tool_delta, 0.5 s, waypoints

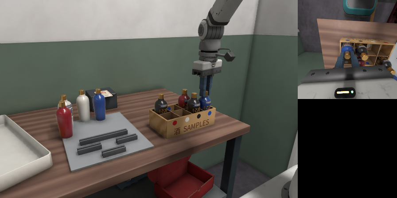R 210 237 737, 0 100 0, -78 0 -62, 19. Base. Camera 363, 0 33 94, 100 0 0

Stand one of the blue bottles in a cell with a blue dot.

R500500501500500500521 B500500500
